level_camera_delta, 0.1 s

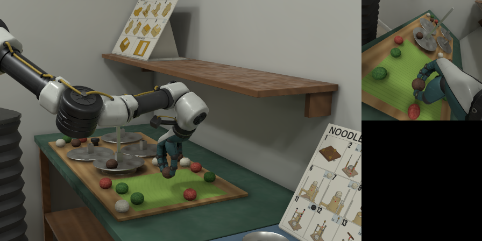R -34 444 1335, 0 100 0, -50 0 86, 30, tips 15 22 124, 24 66 126, 6 67 125, -10 42 59, -22 41 53. Base. Camera 540, 0 22 98, 100 -1 0

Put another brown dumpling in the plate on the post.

R500500499500500500485t501507499i499495499m499497499r500500500l500500500 B500500500
